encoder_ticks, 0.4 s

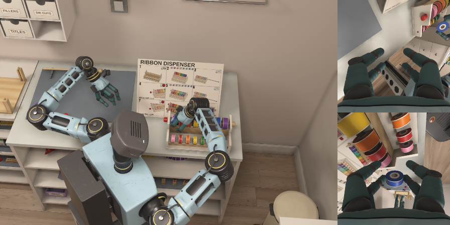R joints 108 -1 -100 72 -53 63 34, 433 177 150, -12 46 -88, -86 -49 -14, 50, tips 19 -33 131, 19 33 131, -19 28 132, -19 -24 131. L joints 100 132 -80 118 -51 99 -68, 237 435 175, 24 -56 -80, 37 -70 60, 39, tips 19 27 131, 19 -28 131, -19 -27 131, -19 27 131. Torso joints 571. Base. Camera -261 -671 1544, 38 51 -77, 81 -58 2
3273,2037,908,2865,1449,2766,2438,50,19,-33,131,19,33,131,-19,28,132,-19,-24,131,3183,3549,1136,3393,1472,3171,1275,39,19,27,131,19,-28,131,-19,-27,131,-19,27,131,571,0,0,2048

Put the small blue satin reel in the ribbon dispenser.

3292,2096,863,2799,1368,2874,2214,50,19,-34,131,19,33,131,-19,16,129,-19,-9,127,3105,3644,1165,3282,1354,3242,1129,39,19,27,131,19,-28,131,-19,-27,131,-19,27,131,567,0,0,2048
